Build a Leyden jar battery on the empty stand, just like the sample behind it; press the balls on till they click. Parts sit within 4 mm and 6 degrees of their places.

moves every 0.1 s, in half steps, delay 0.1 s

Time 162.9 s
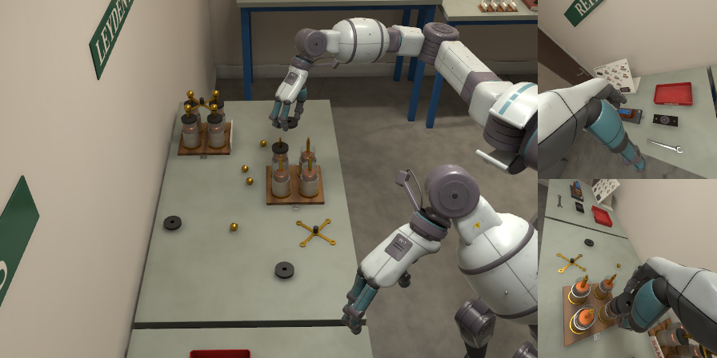C541 R516753619498600501434500425048t521523653i530591654m505592654e638714670 L547710409501600501579499561119t522514652i530370654m506370654e646723375

R554532484e548512504
R523532492
R506526497
R500514500t500514498
R500506500
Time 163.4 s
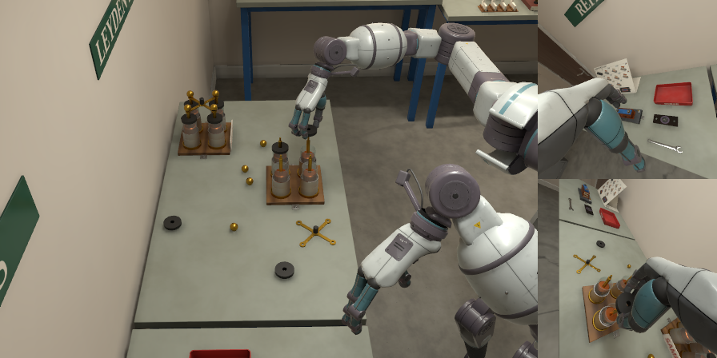C541 R529759616499600500434500425048t521523653i530591654m505592654e650715671 L547711409501600501579499561119t522514652i530370654m506370654e646723375

R500502500
hold
hold
hold
R500508497
R501516496
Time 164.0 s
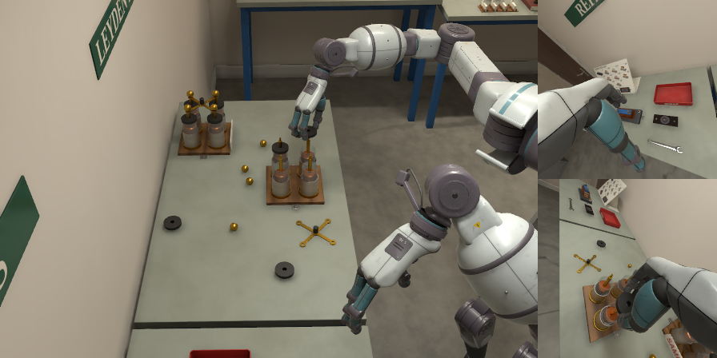C541 R529760616500600500434500425048t521523653i530591654m505592654e650715671 L547710409501600501579499561119t522514652i530370654m506370654e646723375

R503524497
R503524500
R500522500
R500520500
R500524500
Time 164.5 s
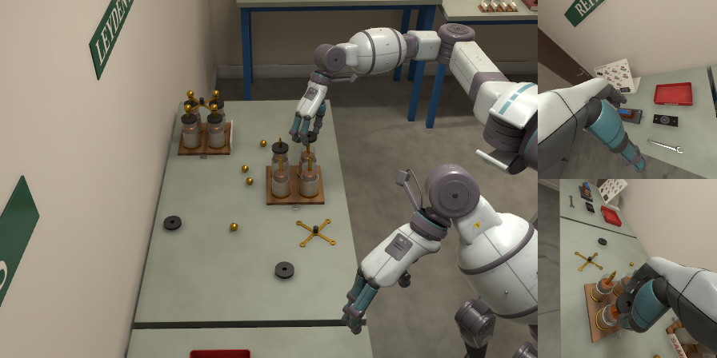C541 R529765615500600500434500425048t521523653i530591654m505592654e650716671 L547710409501600501579499561119t522514652i530370654m506370654e646723375

R500530500e503514500
R500532500
R500530500
R501524501
R500518500t500511498i500492499m501496499
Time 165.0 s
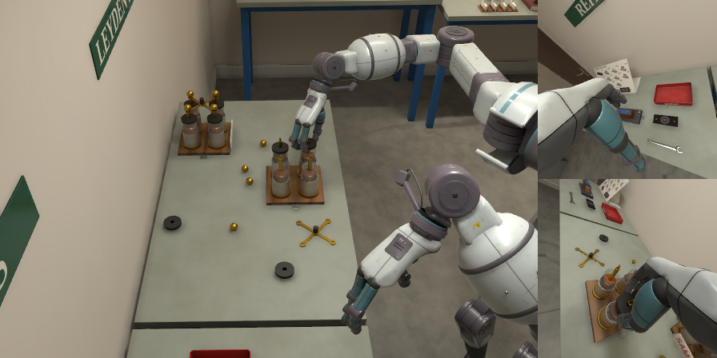C541 R529772615500600500434500425048t521523653i530591654m505592654e650718671 L547710409501600501579499561119t522514652i530370654m506370654e646723375

R500512500t500504500i500497500m500499500
R500508500t500499500i500501500m500501500
R500504500
Ri500501500m500501500
Rt500499500i500501500m500501500
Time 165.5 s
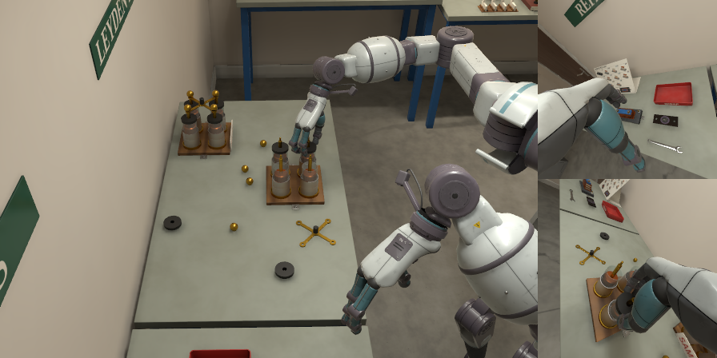C541 R529776615500600500434500425051t520521653i530593655m505593654e650718671 L547710409501600501579499561119t522514652i530370654m506370654e646723375

Rt500497500i500503500m500503500
Rt500495500i500506500m500506500
Rt501496500i500505500m500504500
Rt501501500i500501500m501500500
R501486499t501500500i500501500m500501500
R500462497m500501500
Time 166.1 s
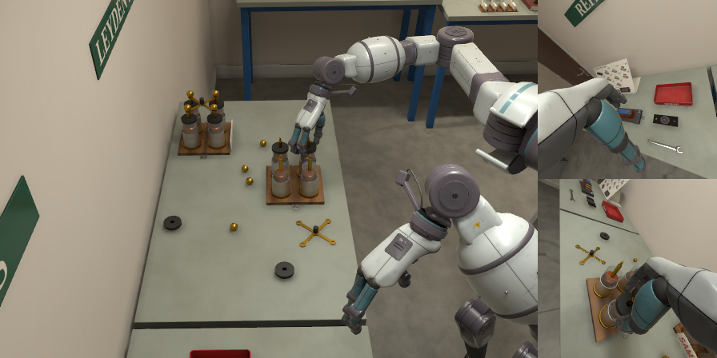C541 R529775615500600500434500425059t521518653i530598655m506597654e650718671 L547710409501600501579499561119t522514652i530370654m506370654e646723375

R496440479
R488430450e472484499
R483438422e456486498
R479456403e442484495
R478476393e435486493
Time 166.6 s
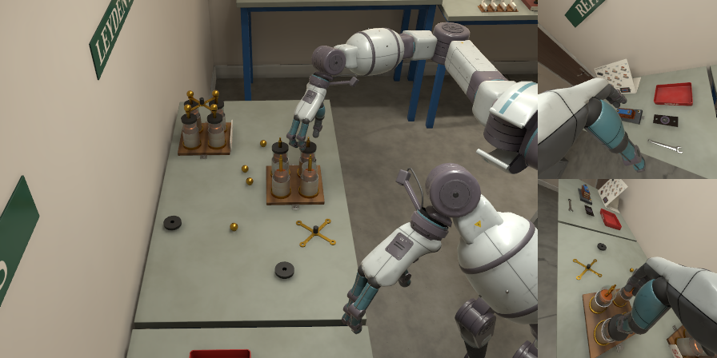C541 R527761604500600500434500425061t521518653i530598655m506599654e645714670 L547710409501600501579499561119t522514652i530370654m506370654e646722375

R475486391e425488489
R475496391e422488486
R478504391e423490483
R477508389e418492479
R477512389e413498473
